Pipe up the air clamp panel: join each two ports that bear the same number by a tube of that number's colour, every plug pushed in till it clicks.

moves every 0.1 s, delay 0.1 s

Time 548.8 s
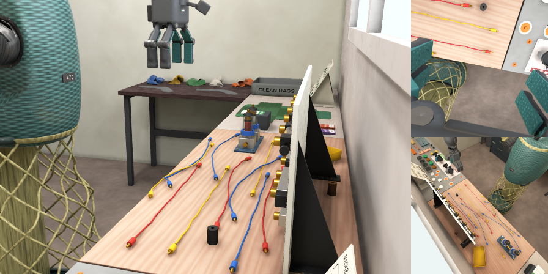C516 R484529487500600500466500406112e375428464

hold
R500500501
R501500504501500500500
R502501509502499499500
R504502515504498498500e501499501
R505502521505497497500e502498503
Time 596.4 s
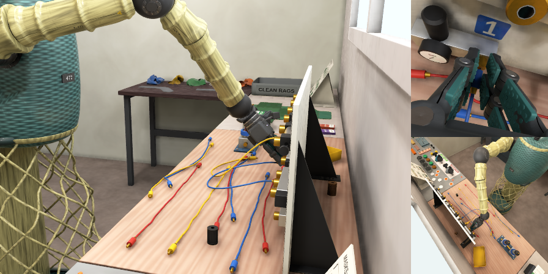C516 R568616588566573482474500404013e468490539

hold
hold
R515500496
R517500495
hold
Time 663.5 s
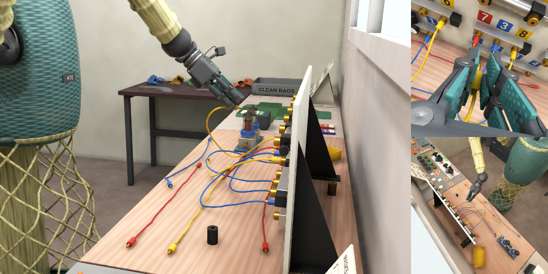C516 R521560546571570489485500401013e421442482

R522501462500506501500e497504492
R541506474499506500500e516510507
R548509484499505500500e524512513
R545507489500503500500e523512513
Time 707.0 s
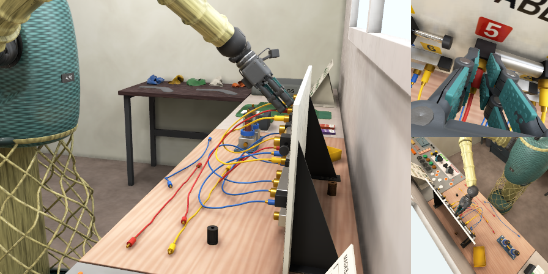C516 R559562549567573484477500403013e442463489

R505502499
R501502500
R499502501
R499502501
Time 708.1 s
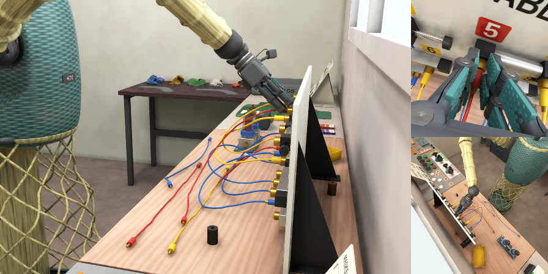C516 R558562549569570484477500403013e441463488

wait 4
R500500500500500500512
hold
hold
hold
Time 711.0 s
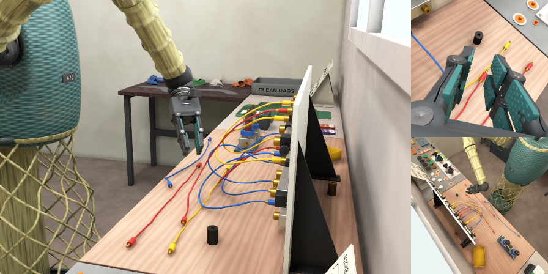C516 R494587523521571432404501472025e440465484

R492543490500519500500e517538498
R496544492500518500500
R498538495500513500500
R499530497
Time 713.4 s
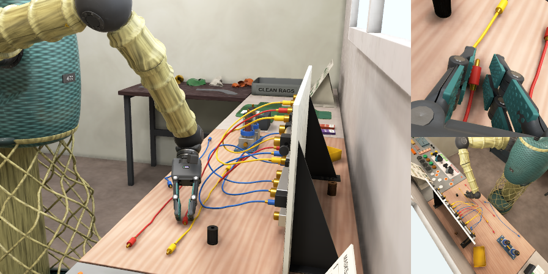C516 R489628507498571430400500503022e450497480

hold
hold
R500499501500500500478
hold
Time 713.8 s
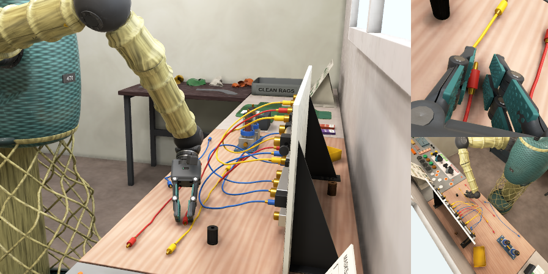C516 R489629506498571430400500503022e450497480

hold
hold
R500500500
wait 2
R500488502
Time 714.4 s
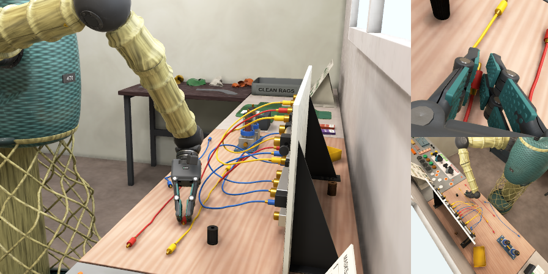C516 R489628506498571430400500503013e450496480

R499475506
R497468519500498500500
R495468532500496500500
R493474542499493500500e507483519
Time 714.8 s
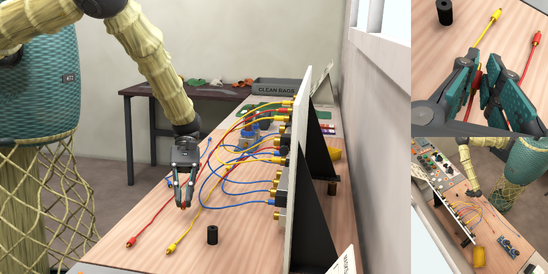C516 R488618512500571430400500501013e448490480

R492480548500490500500e510488524
R492484550500489500500e512490528
R492487550500489501500
R492488551500488501500
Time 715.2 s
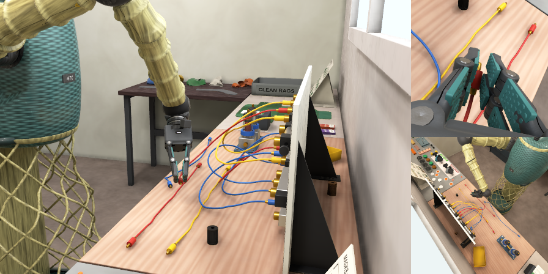C516 R485610530509571430401500488013e452483491

R492488551500488500500
R492487550500489500500
R492487550500489500500e510494532
R492488551500488500500e510496533
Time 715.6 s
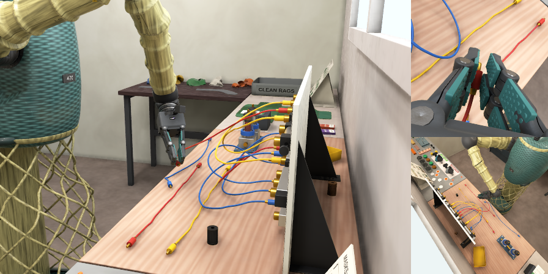C516 R481604556522571433405500468013e458479506

R491488551500488500500
R492488550500489500500
R493488550501489500500
R497487550501488500500
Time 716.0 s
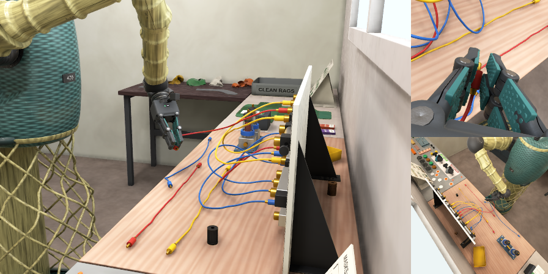C516 R477598578534571438412500452013e462477523

R504486549500488500500e503496532
R517486544500488500500
R531487536500488500500
R543489523501488500500
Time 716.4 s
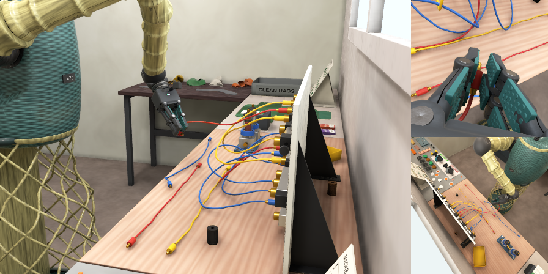C516 R480593597543571444421500439013e463475537

R549492512501488500500
R553493504501488499500
R554493501500488499500
R554493500500487499500e499501487
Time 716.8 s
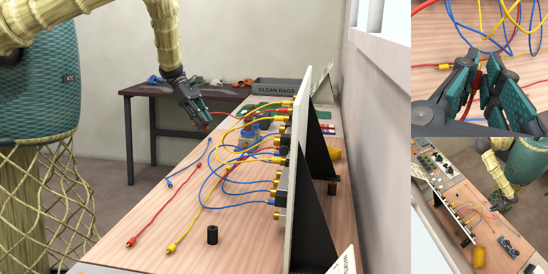C516 R503589604553571454435500424013e462473538

R554494499500487500500
R554495498501488500500
R553494499501488499500
R553494500500488499500
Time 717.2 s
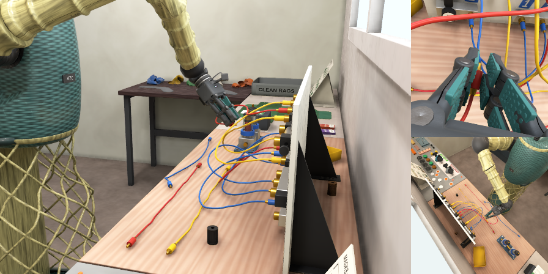C516 R524587605559572463448499415013e462474533

R554495499500488499500
R554498498501488499500e504514490
R552503496501489500500e505517491
R547511493500491500500e507521496
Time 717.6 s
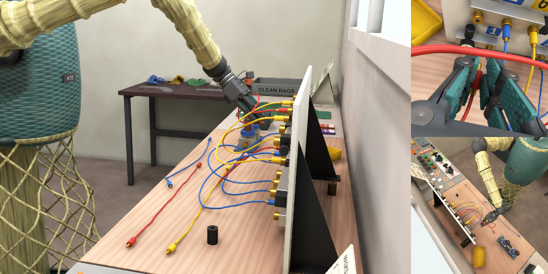C516 R550585605565572476465500406013e463477531

R539517492500494499500
R529514492
R520507493
R510501495
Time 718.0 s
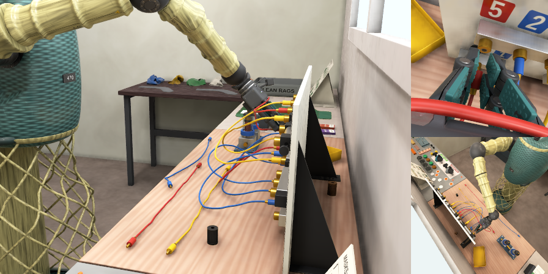C516 R565590603567572481472500404013e466486531

R503500497
hold
hold
hold
R501499500501499502500
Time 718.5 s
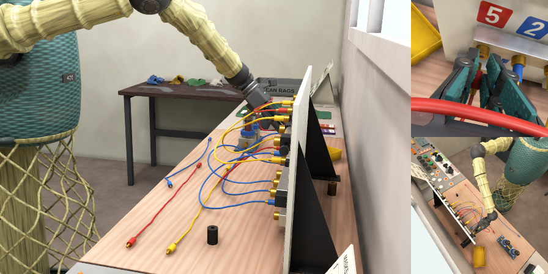C516 R567590602567571481472500404013e467487531

R503498499501499504500
R503498498501499505500
R503498499501499504500
R505498499501499502500
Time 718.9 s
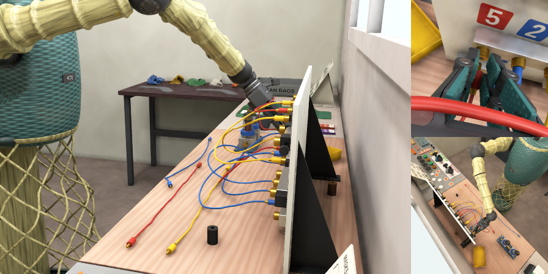C516 R568590601564575482473500404013e466487530

R506499499
R507500498
R507500498
R508500498500500500500
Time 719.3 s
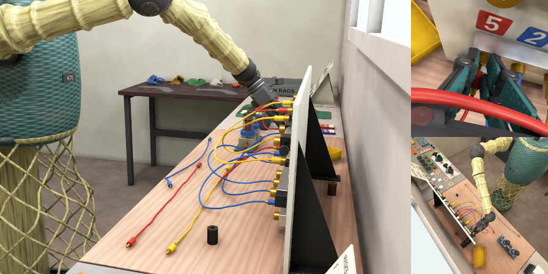C516 R570590601563576484474500403013e467488529

R510500497
R512500497
R512500496
R515500496
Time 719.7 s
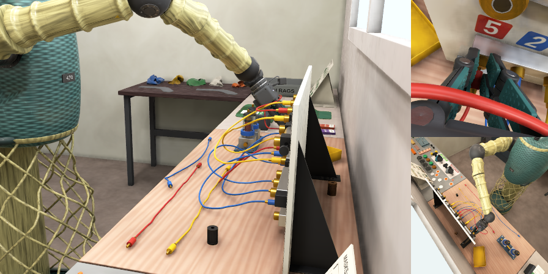C516 R572589601561577484474500403013e467489530

R517501495
R517501495
hold
hold
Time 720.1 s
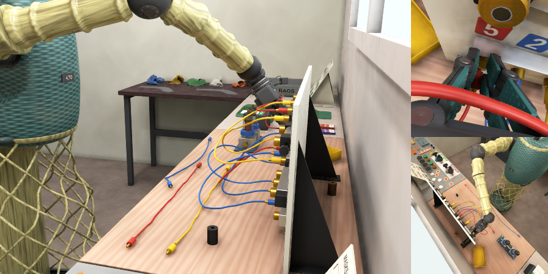C516 R573589600559579484474500403013e467490530

hold
R517501495
R519501494
hold
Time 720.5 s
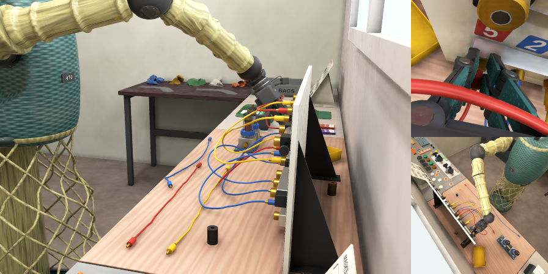C516 R573589600559579484474500403013e467491530

hold
R511501497
R506502498
R502502500
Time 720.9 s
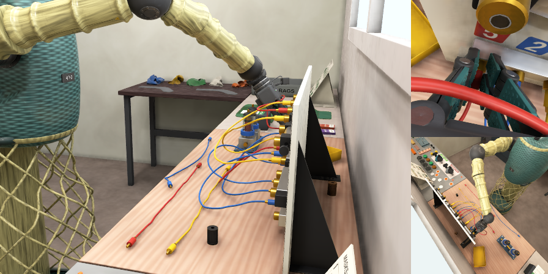C516 R573589600560579484474500403013e467490530

R499502500
hold
hold
R500500500
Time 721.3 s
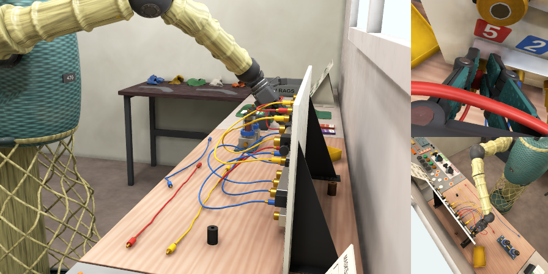C516 R573590600563576484474500403013e467489530

hold
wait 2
R500500500500500500512
hold
hold
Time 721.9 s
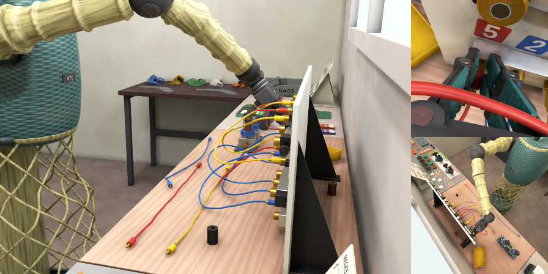C516 R573590600563576484474500403013e467489530

hold
R499499500
R492493503
R484485505
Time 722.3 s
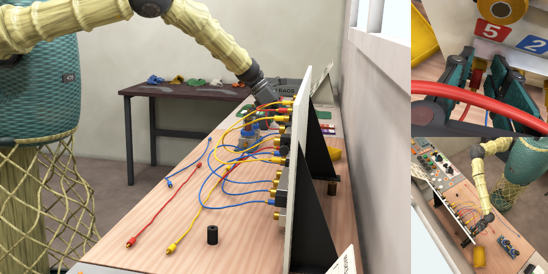C516 R573589600562576484474500403025e467489530

R478480507500498500500
R475481509500495500500
R473490511500490500500
R471502514500485499500
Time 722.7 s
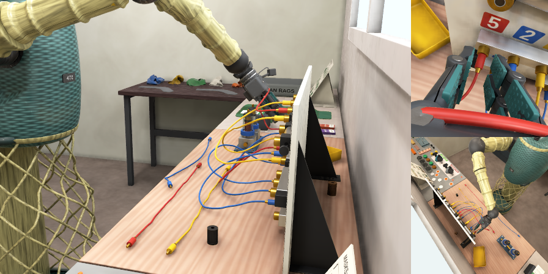C516 R563582604564576487480500402025e464481527

R471508516500482499500
R471510516500481499500e496499483
R472510516500481499500e497502483
R472510516500482499500e497503485
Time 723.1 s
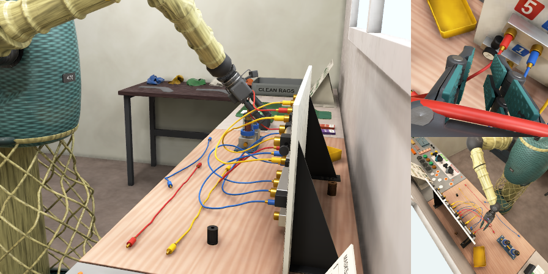C516 R551584610566575502503500400025e462477521

R472510516500482499500e497503486
R471511517500481500500e498505486
R469511518501481500500e498505487
R464511521501480501500e498504489
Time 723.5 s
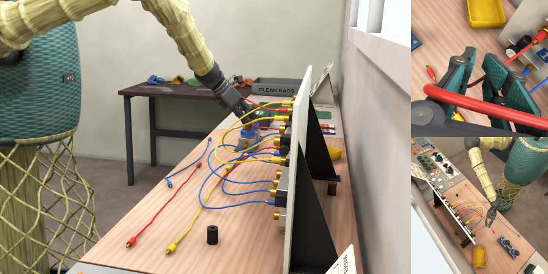C516 R541589616565573520530499405021e460479514

R458511525501480502500
R455511529502480502500
R474514520501482501500
R483522515501482501500
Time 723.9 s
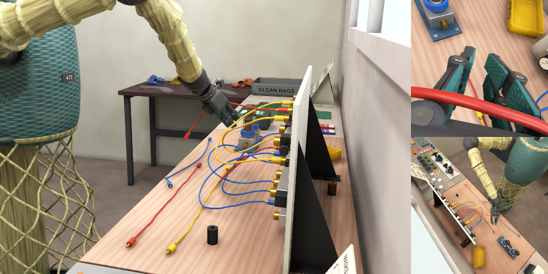C516 R526594625557572539557499418023e460483509

R494525513501482500500
R504527511501481500500
R515527507501481500500
R523524502501483500500
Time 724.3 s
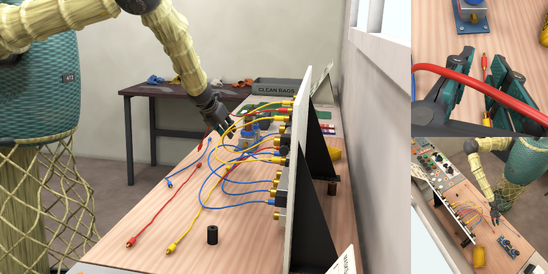C516 R523606631542571556580500440025e463488512

R524519500500488500500
R521514500500494500500
R513508500
hold
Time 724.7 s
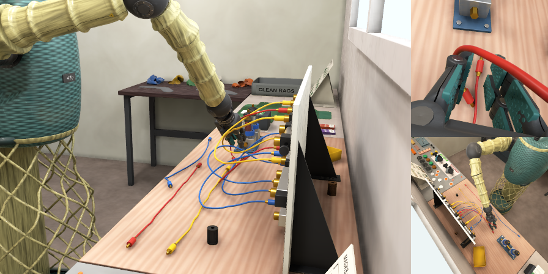C516 R533614631533571563588501453025e466490522

hold
hold
hold
R493491494
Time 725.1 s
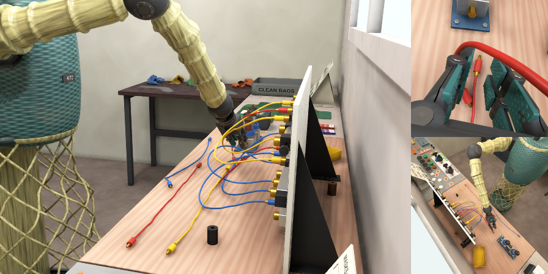C516 R533614631533571562588500453025e466490522

R486481486
R481474481
R478473481
R479473481
